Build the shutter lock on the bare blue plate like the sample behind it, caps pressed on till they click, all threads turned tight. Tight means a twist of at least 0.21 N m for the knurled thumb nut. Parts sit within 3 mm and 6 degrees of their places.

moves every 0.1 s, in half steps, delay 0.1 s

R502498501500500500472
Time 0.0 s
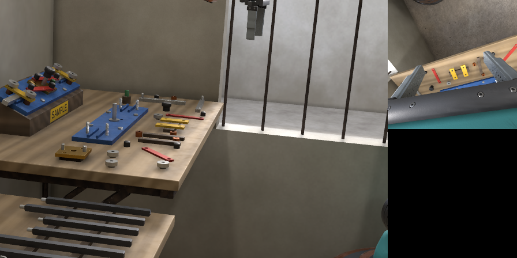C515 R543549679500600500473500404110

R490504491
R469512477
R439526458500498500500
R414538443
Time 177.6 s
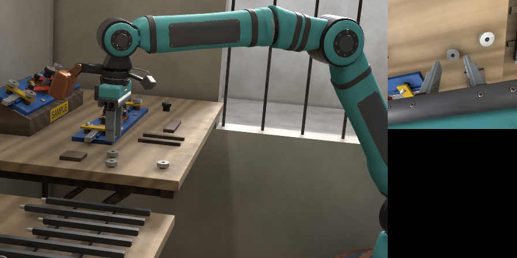C515 R460609616500600501484501401042

hold
hold
hold
R504510501
R503522503
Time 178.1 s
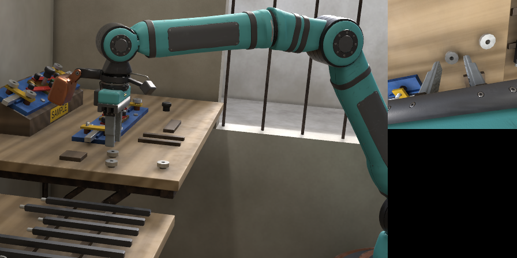C515 R460610616500600500484500401042

R503532503
R501532502
R502526501
R502520501
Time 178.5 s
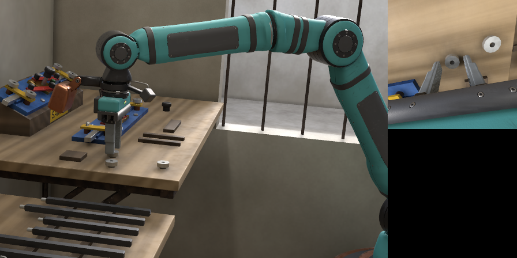C515 R460615616500600500484500401042

hold
R502504501500502500460
R502500501500502500460
R502498501500502500464
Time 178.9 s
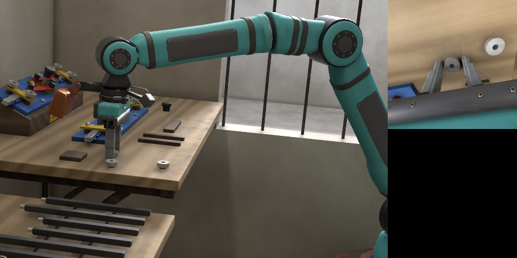C515 R460617616500600500484500401027

R501498502499500502500
R503494503
R503478503
R503456503500498500500
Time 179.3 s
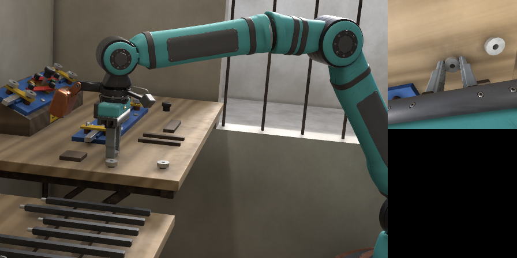C515 R460617616500600500484500401026

R501426511500494500500
R499404525500484500500
R499404558500466500500
R498414591500448500500
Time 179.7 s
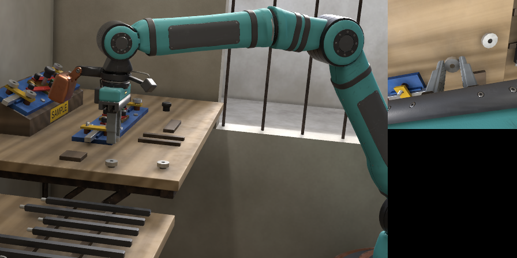C515 R460605619500600500491500400026

R496442621500432500500
R494464635500424500500
R494484643500420500500
R493492647500420500500
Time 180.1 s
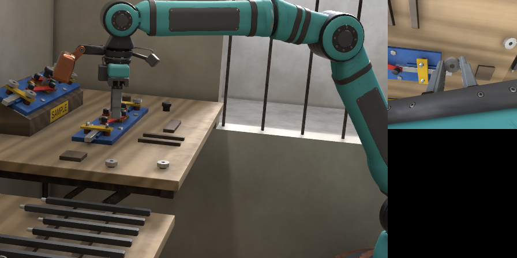C515 R459597639500600500530500405026

R493496647500418500500
R493496647500418500500
R493496647502418501500
R494496648502418501500
